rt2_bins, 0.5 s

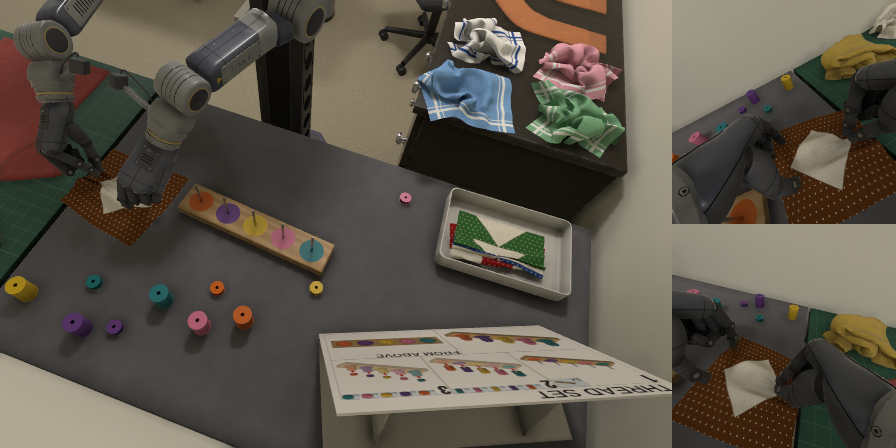R 568 -116 46, 3 46 -89, 100 -8 0, 0, tips 14 38 125, 18 50 125, 6 44 73, -10 40 65, -22 39 58. L 577 -4 52, -2 -28 -96, -100 6 0, 35, tips 15 -12 125, 15 -81 126, 6 -43 74, -10 -40 66, -21 -39 60. Base. Camera 890 443 740, -49 -9 -87, -33 94 9

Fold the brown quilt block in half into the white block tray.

0 128 128 129 129 127 128 255 127 127 128 128 128 128 128 128 127 128 128 128 128 128 128 128 126 126 130 128 128 161 128 128 128 128 128 128 128 128 128 128 128 128 128 128 128 128 128 128
